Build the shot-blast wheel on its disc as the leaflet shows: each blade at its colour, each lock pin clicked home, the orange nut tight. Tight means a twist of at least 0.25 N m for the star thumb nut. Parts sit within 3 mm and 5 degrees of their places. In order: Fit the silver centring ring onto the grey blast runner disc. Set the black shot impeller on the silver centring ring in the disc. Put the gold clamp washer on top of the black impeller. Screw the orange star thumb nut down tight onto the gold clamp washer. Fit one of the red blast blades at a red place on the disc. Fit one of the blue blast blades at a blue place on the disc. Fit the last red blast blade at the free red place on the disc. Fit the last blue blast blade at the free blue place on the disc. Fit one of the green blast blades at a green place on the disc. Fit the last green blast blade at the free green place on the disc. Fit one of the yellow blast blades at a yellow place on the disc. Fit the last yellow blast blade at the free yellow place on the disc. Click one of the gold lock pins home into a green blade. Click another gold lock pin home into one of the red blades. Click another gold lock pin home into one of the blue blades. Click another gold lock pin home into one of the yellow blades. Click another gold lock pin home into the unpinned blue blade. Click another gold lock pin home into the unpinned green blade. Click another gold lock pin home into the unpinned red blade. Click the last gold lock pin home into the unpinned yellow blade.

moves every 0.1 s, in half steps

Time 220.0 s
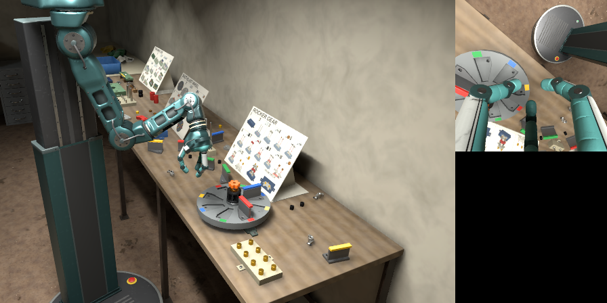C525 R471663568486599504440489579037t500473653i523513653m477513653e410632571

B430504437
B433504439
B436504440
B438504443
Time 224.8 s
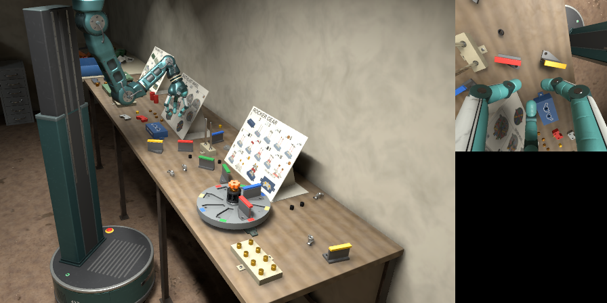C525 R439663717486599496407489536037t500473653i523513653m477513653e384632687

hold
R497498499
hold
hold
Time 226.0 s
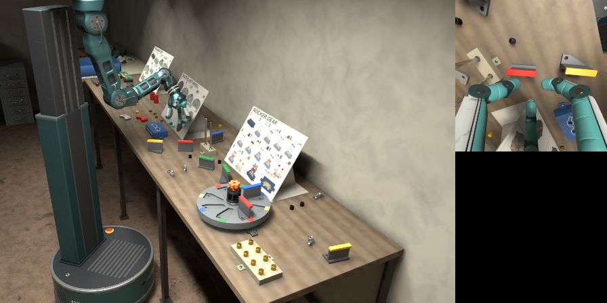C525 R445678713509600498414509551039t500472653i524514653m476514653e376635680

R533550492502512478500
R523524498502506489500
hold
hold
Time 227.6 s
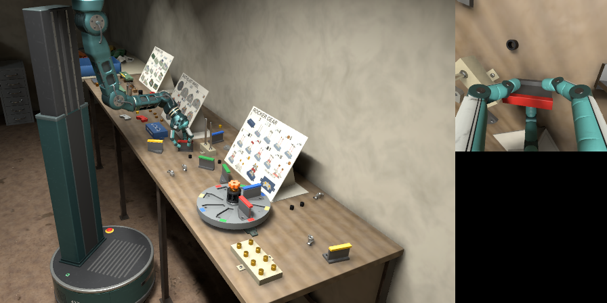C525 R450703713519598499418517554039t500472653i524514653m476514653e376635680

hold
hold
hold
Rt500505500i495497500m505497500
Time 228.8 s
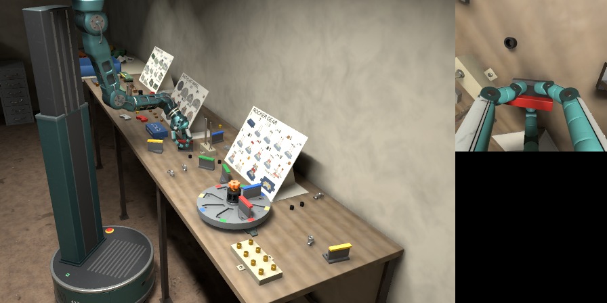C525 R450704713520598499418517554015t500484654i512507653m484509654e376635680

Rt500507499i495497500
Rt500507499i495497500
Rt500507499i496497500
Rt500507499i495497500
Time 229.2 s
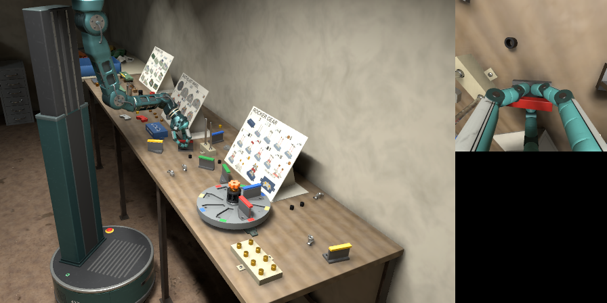C525 R450704713520598499417517554009t500489654i507504653m483510654e376635680

Rt500504498i498499499m504498498
Rt500511494i488493492m515491492
Rt500519488i478487482m526485484
Rt500525483i472484475m532481476
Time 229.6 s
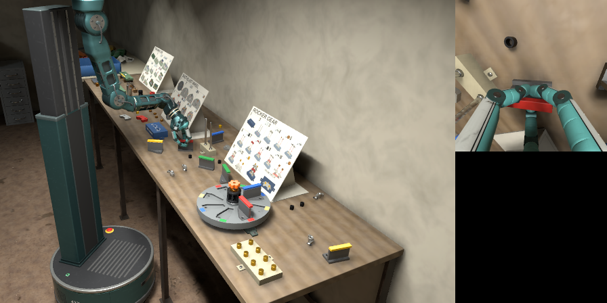C525 R450704713520598499417517554003t500492652i504502651m485509653e376635680

Rt500524484
R499486498t500523485i474485477m531482477
R501462497500500500500
R502432499
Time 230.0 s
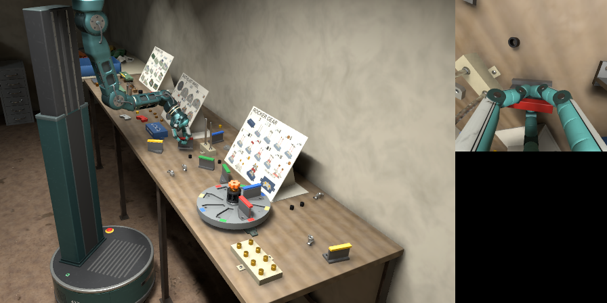C525 R450701713519598499417517553002t500492652i504502651m485508653e375635680

R499404498
R495388491501502502500
R487384477501506502500
R491386459501512502500
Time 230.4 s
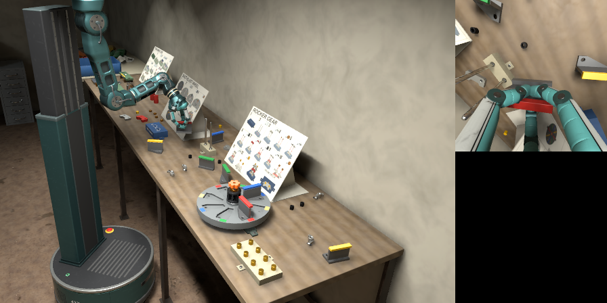C525 R448675709519598499419516556002t500492652i504502651m485508653e374636678

R503392439500518504500
R519404425500524504500
R532414413499528503500
R542426407499530503500
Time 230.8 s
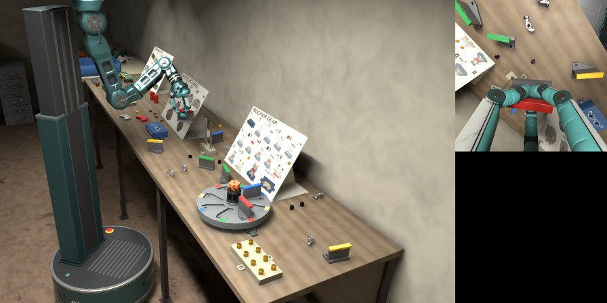C525 R453655692515599496430514570002t500492652i504502651m485508653e380634679

R547434403499530503500
R550440400498530501500
R551444397499530498500
R550448400499530498500
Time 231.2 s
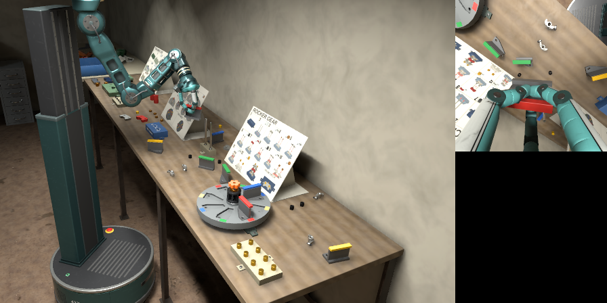C525 R464643671514599493447513584002t500492652i504502651m485508653e395630678

R547454408500526500500
R539462421500522500500
R527472441499516498500
R516482464499510498500
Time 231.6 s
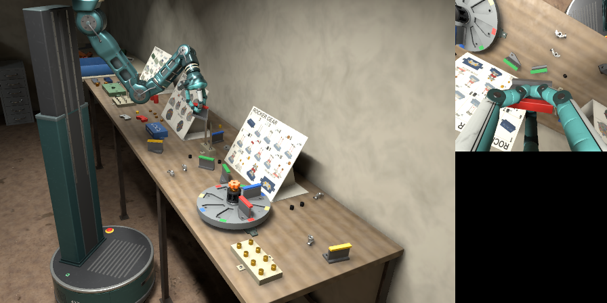C525 R472636655512599492460513591002t500492652i504502651m485508653e407624673

R506490487
hold
hold
R500496500
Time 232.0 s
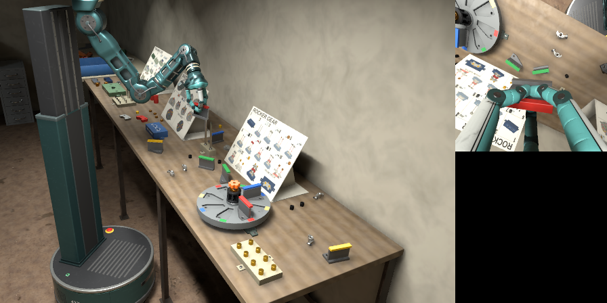C525 R473636655512599491461513591002t500492652i504502651m485508653e408624672

R499500498
R499510498e500512500
R498522501e503524501
R498532501e503536501
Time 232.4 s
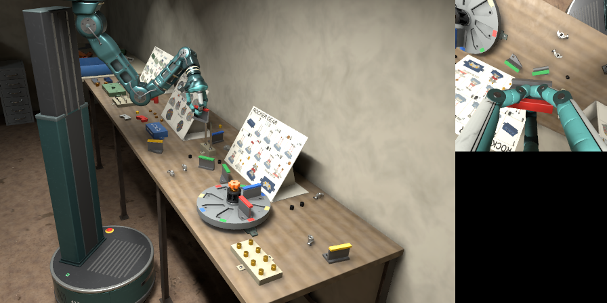C525 R473640654512599491461513591002t500492652i504502651m485508653e408627672

R500540500e500542500
R500550500e496546500
R500546500e496544501
R498540501e500540500
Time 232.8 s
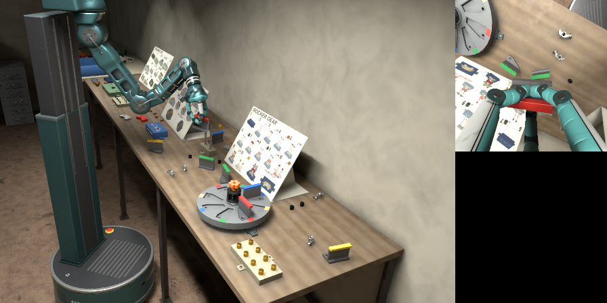C525 R473651654512599491461513591002t500492652i504502651m485508653e408636672

R498536501e501540502
R498538501e500540500
R500538500e500540500
R500534500e503538501
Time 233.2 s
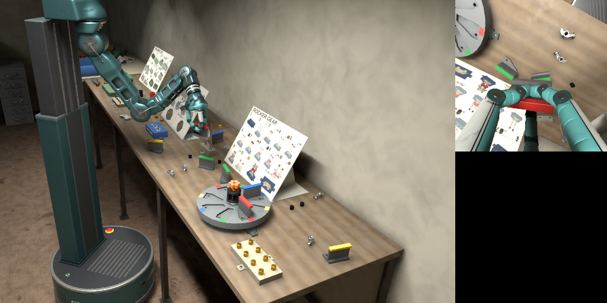C525 R473660654512599491461513591002t500492652i504502651m485508653e407645672

R498536501e502540499
R498536501e503540501
R498536501e503540501
R500536500e502540499
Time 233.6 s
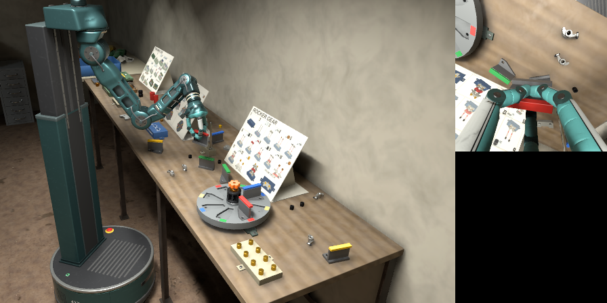C525 R473668655512599491461513591002t500492652i504502651m485508653e408654672

R500538500e500540500
R500534500e503538501
R498524501e507536502
R498512501e506524500
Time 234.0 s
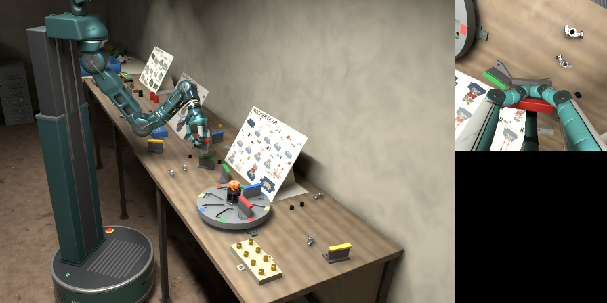C525 R473676655512599491461513591002t500492652i504502651m485508653e408663672

hold
hold
hold
hold
hold
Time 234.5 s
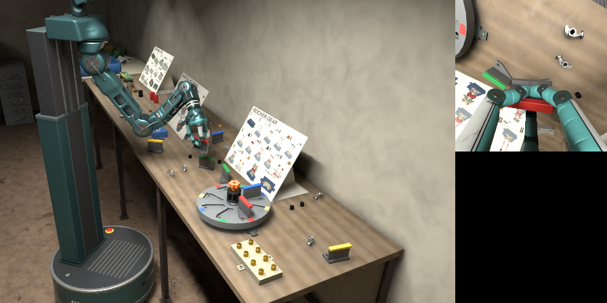C525 R473676655512599491461513591002t500492652i504502651m485508653e408664672

R511498477499506498500
R525496452499512498500
R535492427499518498500
R544492411499520498500
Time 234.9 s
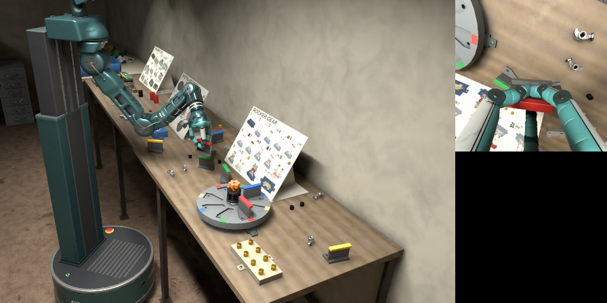C525 R478675645512599490469514594002t500492652i504502651m485508653e413661668

R546490401501522497500
R546488395500524496500
R545488393500524494500
R545490393500524494500
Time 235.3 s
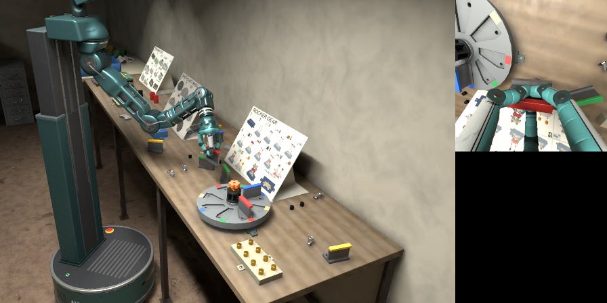C525 R489674623512599488486513598002t500492652i504502651m485508653e422652657

R543490392500524494500
R542494395499522492500
R533512406499518492500
R524534427500514494500
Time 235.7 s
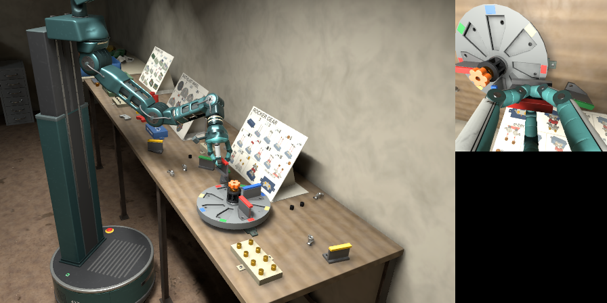C525 R498675600514598487503513599002t500492652i504502651m485508653e430639646

R512550459498510494500
R506556487
R501554502
R500542504
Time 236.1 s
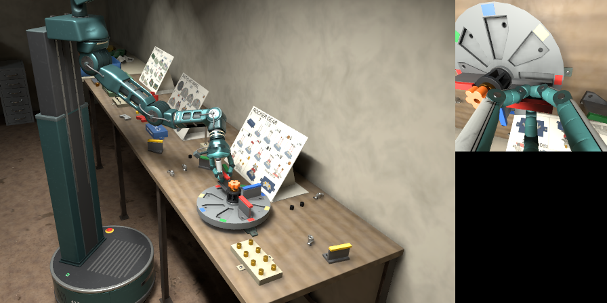C525 R500687595516598485508513599002t500492652i504502651m485508653e430638643

R499522503
hold
hold
hold
hold
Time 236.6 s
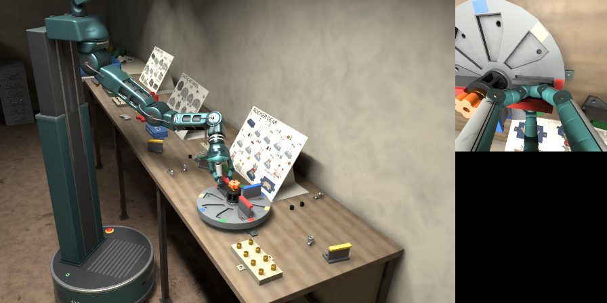C525 R500690595516598485508514599002t500492652i504502651m485508653e430639644

hold
R499504503504498499500
R496510501506496498500
R496510501
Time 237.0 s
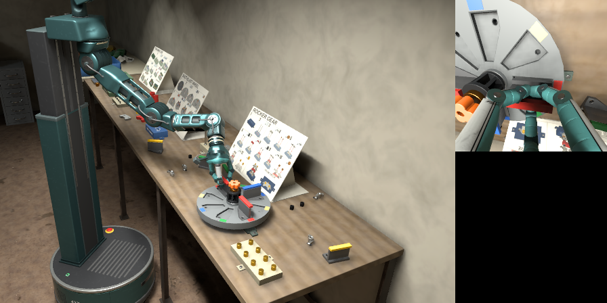C525 R500692595517598488506511599002t500492652i504502651m485508653e429639643

R496508501
R498508501
R500510500
hold
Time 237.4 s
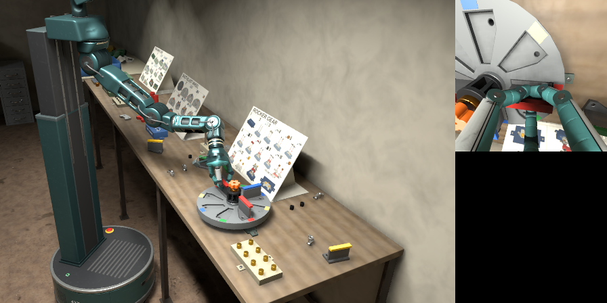C525 R499694595517598488506511599002t500493652i504502651m485508653e429640643

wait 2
R498500501t500512494i486492490m517490491
Rt500499500i499500500m501500500
R498498501i501500500m499500500
Rt500499500i501501500m499501500
R500498500t500499499i502501499m499500499
Rt500498499i502501499m499501499
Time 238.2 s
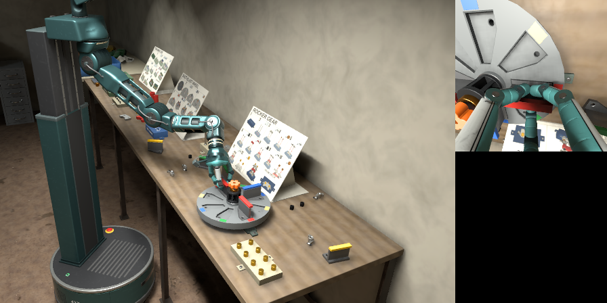C525 R499694595517598488506511599008t500489652i506503651m483510653e429640643

R500496500t500491500i511506501m494504499
R498494501t500485500i516509501m489506499
R495482498m492505500
R492466496t500493500m497502500
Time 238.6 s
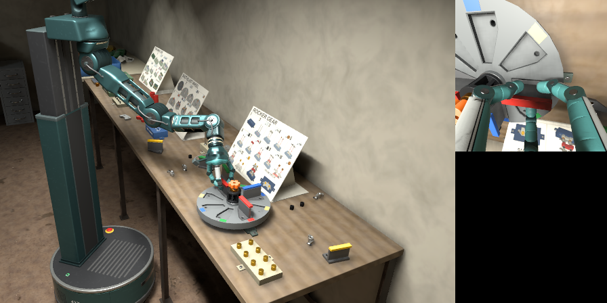C525 R499692595517598488506511599034t500476652i519511652m474515652e429640643

R493442498499502498500m501499500
R499424503501504497500m503498500
R511418524510516486500
R525424544516532475500m502499500
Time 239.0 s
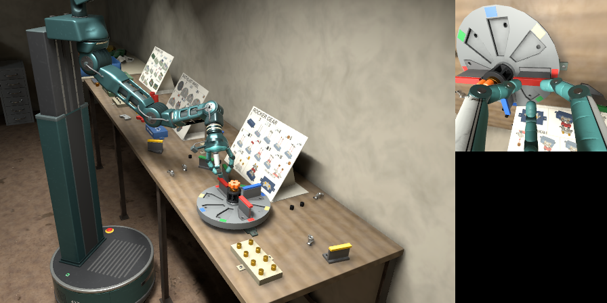C525 R499677597522597489512508599036t500474652i522513652m476514652e429639643

R534448558522542466500
R540472566523548464500
R539486571525550465500
R539492571525548465500
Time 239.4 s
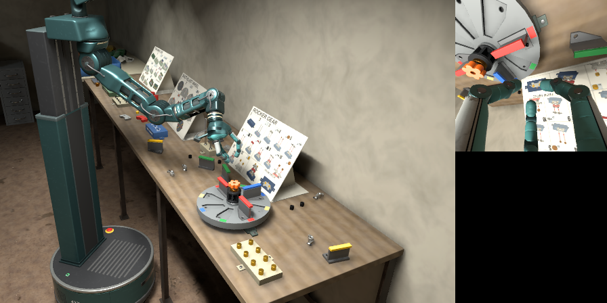C525 R508669611544590494545484588036t500474652i522513652m477513652e431638648

R540498573525548465500
R540500577523550466500
R538498580523550466500
R537498580525550465500
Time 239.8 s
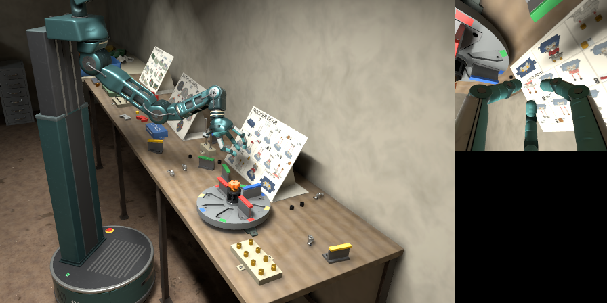C525 R516668628563577489565455561035t500474652i522513652m477513652e432641656

R533500582526550467500
R529498583526552467500
R523494585527552469500
R518490587528552472500
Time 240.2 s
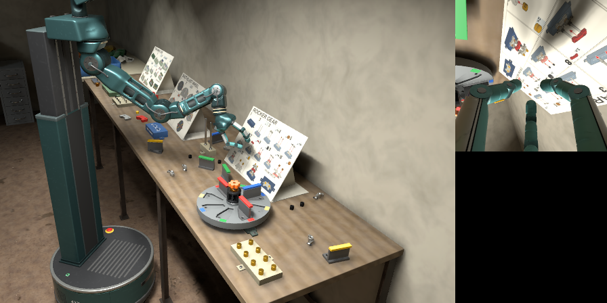C525 R523667646574563476568430523035t500474652i522513652m477513652e431643666

R511488588529552474500
R506484590529552476500
R497480595531554480500
R492476597532554484500
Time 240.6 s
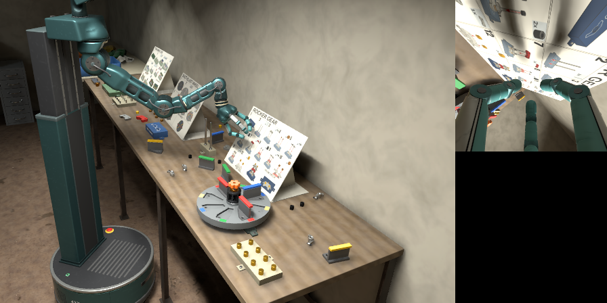C525 R524663666571558459555419480035t500474652i522513652m477513652e432641678

R484474600534554487500
R477472605536554489500
R472474609538552494500
R469476610540550498500
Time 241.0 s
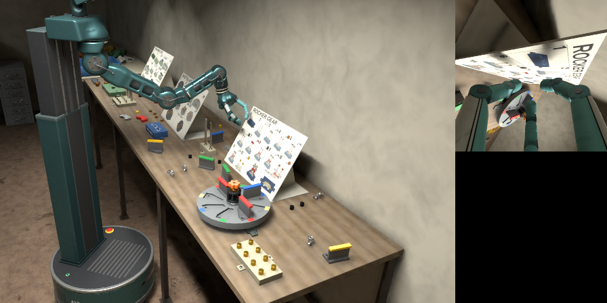C525 R518658689556566450533427441036t500474652i522513652m477513652e434634690

R467480613541548502500
R466488613542548504500
R465498611543546505500
R464510610546546508500
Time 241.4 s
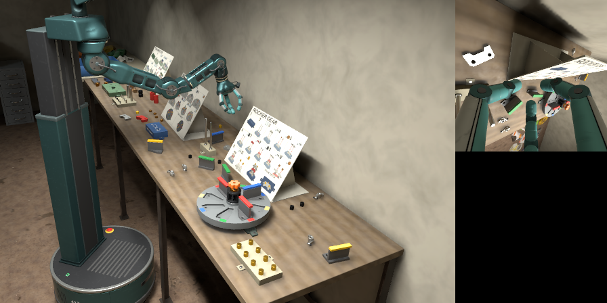C525 R510656714536582456507450414036t500474652i522513652m477513652e435626700

R464524603547546510500
R461540596545544513500
R457564578542542516500
R452582559540542515500
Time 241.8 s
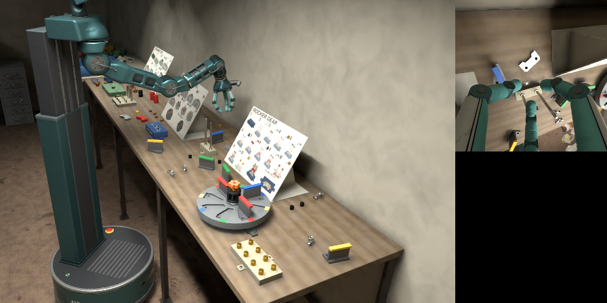C525 R500665736515596477479480404036t500474652i522513652m477513652e432627704

R453588541535536515500
R457582527530530512500
R467564515522522509500
R476546509515514507500
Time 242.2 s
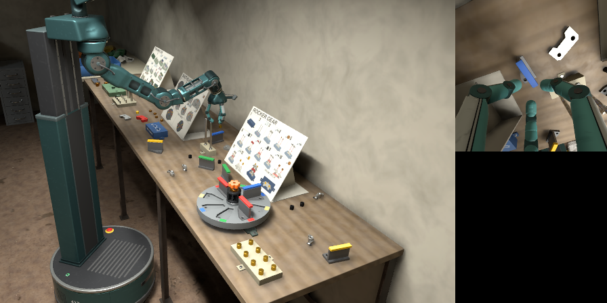C525 R490682743502600497458498409036t500474652i522513652m477513652e425641700

R487524505508508504500
R496508501
hold
hold
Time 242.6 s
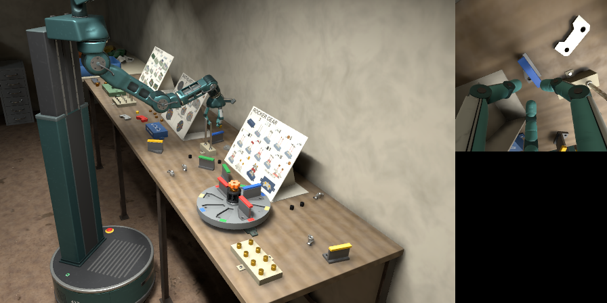C525 R488685744500600500455500411036t500474652i522513652m477513652e423644699

R503514503500492500500t500498500i502501500m498501500
R506532504501484502500
R508546504501488502500
R505554502500494500500
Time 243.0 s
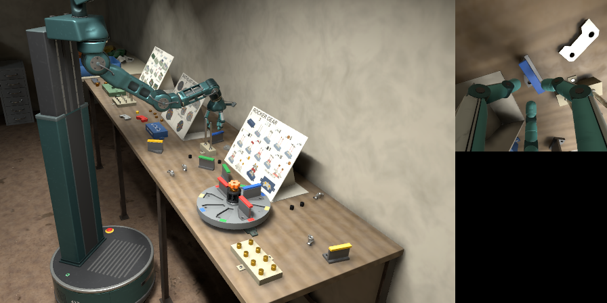C525 R489690745499600500461500408039t500472652i524514652m476514652e425642699

R500552500
R498546501
R498538501
R497528503
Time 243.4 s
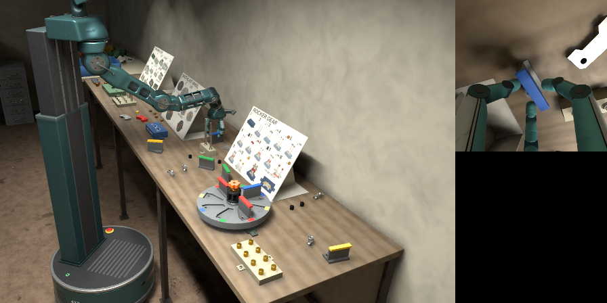C525 R489702745499600500463500407040t500472652i524514652m475514652e424643699

R497516503
hold
hold
hold
Rt500504500i497498500m504498500
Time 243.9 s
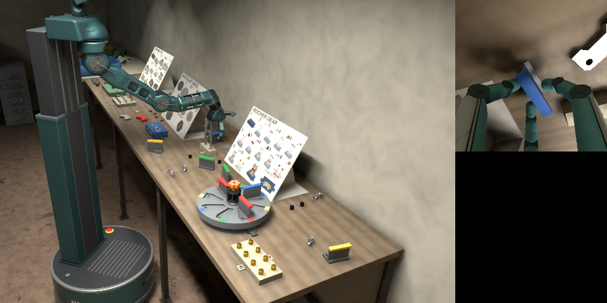C525 R489704746500600500463500407040t500472652i524514652m475514652e424643699

hold
Rt500504500i497498500m504498500
Rt500504500i497498500m504498500
Rt500504500i497498500m504498500
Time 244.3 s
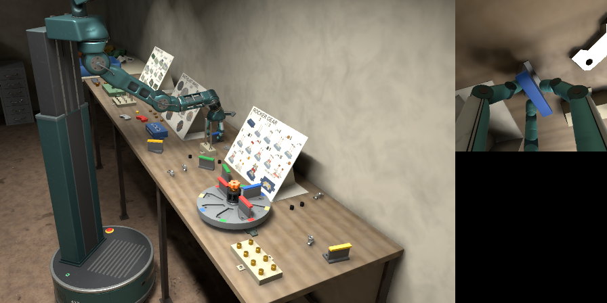C525 R489704746500600500463500407030t500477652i521512652m479512652e424643699

Rt500504500i497498500m504498500
Rt500504500i497498500m504498500
Rt500504500i497498500m504498500
Rt500504500i497498500m504498500
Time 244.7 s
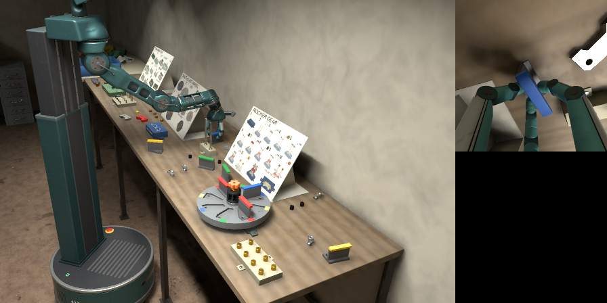C525 R489704746500600500463500407020t500482652i517510652m484509652e424643699

Rt500504500i496498500m504497500
Rt500504500m504497500
Rt500504500i496498500m505497500
Rt500504500i501500500m505497500
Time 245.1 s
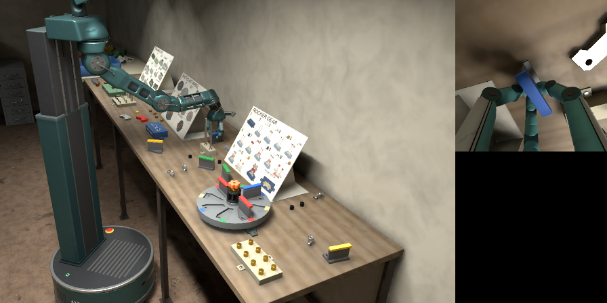C525 R489704746500600500462500407012t500487652i514508653m489507653e424643699

R500500500t500504500m505497500
Rt500499500m506497499
Rt500501499i498499499m503498498
Rt500509495i486492493m513493491
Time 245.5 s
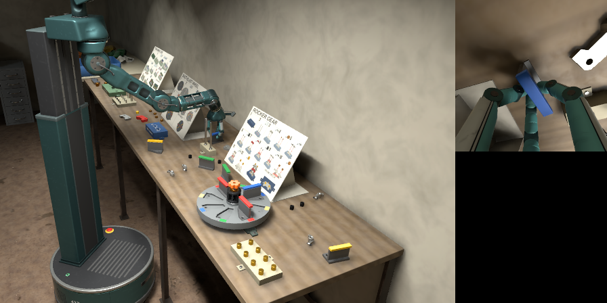C525 R489704746500600500463500407008t500489652i515509652m492504653e424643699

Rt500518490i476486485m523487482
hold
Ri479488486m520489485
R500484500m519489486
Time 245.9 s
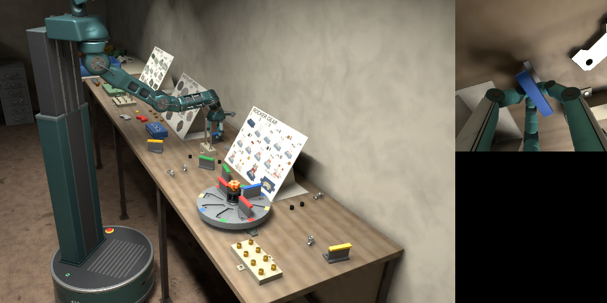C525 R489704745499600500463500407003t500493650i514508652m494503651e424643699

R502462499
R502430499t500515491i476486484m522487483
R500402500499498498500t500517489i474485481m524486480
R499386496501496497500t500519487i471483478m527485477
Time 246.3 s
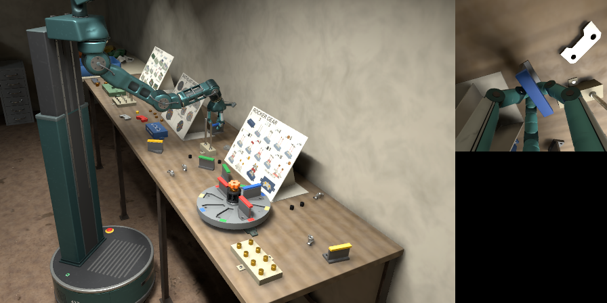C525 R489691745500600500463500407002t500493650i514508652m495503651e424643699

R499376492506492498500
R499372485507486497500
R493372486509480495500
R485378484507476495500
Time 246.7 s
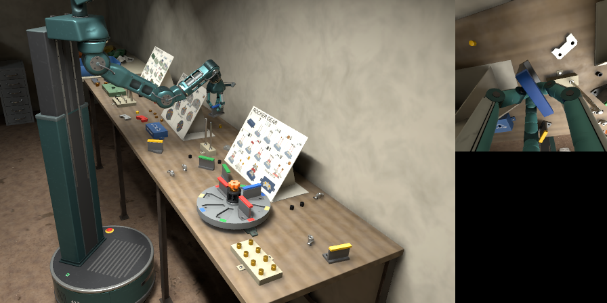C525 R488661743503600506475507404002t500493650i513508652m495503651e428638699

R478388482504474494500
R477408483502476493500
R478430487500480496500
R485456493499488498500
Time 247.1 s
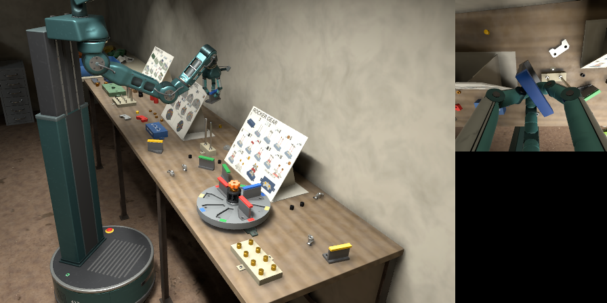C525 R484644740507599508491509401002t500493650i513508652m495503651e432632698

R492480496
R498494501500498500500
R500496500
hold
hold
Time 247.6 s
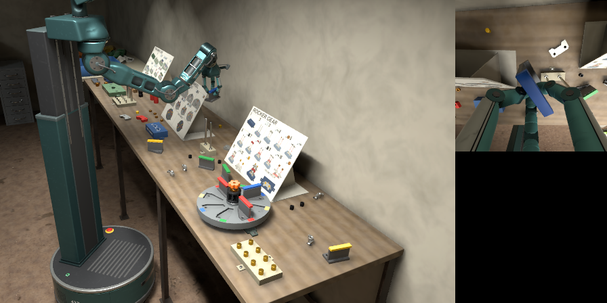C525 R484643739507599508492509401002t500493650i513508652m495503651e433631698

hold
R497496499
hold
R498496501
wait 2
B499500499
B493500492
